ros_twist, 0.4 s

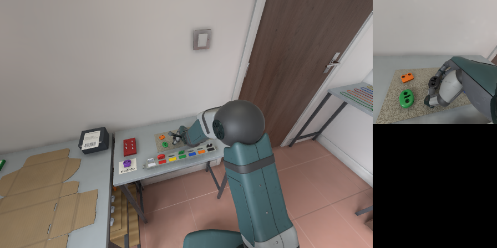R 583 318 19, 8 54 -84, 99 -13 1, 21, tips 17 21 107, 17 71 108, 6 44 69. Base. Head 7 44. Camera 22 183 683, 71 9 -69, 12 -99 0

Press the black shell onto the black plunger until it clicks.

twist: {linear: {x: 0.002, y: -0.054, z: 0.000}, angular: {x: -1.14, y: -0.18, z: 1.18}}
gripper: {position: 0.006}
thumb: {thumb_x: 0.000, thumb_y: 0.000, thumb_z: 0.000}
index: {index_x: 0.002, index_y: -0.002, index_z: -0.002}
middle: {middle_x: 0.000, middle_y: 0.000, middle_z: -0.004}
cmd_vel: {linear: {x: 0.000, y: 0.000}, angular: {z: 0.000}}
head: {pan: 0.00, tilt: 0.00}
